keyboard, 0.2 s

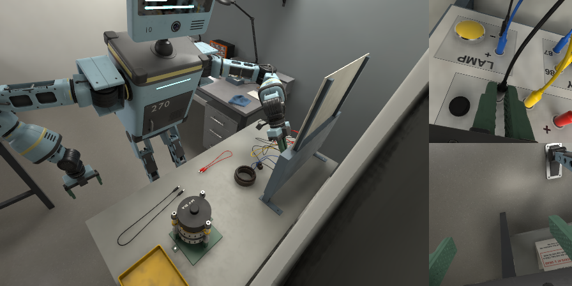R -544 846 566, 1 100 2, 72 -2 69, 110. L 362 578 630, 40 82 -42, 71 2 70, 10. Base. Camera 1563, 6 66 75, 100 -9 0

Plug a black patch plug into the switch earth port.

L> z15
